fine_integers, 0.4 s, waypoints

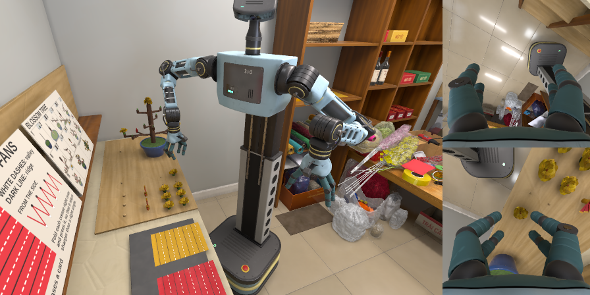R 248 -301 150, -1 0 -100, 100 2 -1, 45, tips 19 -31 131, 19 30 131, -19 30 131, -19 -30 131. L 260 397 286, 0 0 -100, 0 -100 0, 112, tips 19 66 131, 19 -66 131, -19 -66 131, -19 66 131. Base. Camera 897 556 751, -68 -57 -47, -65 76 2
24779,-30116,14968,-21961,-22339,84,4459,1860,-3058,13068,1857,3021,13080,-1857,2990,13068,-1857,-3002,13092,25973,39682,28637,31406,-2,-22,11170,1857,6609,13104,1857,-6614,13101,-1857,-6613,13101,-1857,6611,13102,0,0,0

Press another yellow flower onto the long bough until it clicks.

32317,-21372,7570,-24668,-19517,68,4441,1863,-3045,13067,1857,3071,13060,-1857,2965,13066,-1857,-3065,13093,26024,39785,28569,31407,-1,-41,11170,1857,6609,13105,1857,-6614,13101,-1857,-6613,13101,-1857,6611,13102,-10,-11,-1
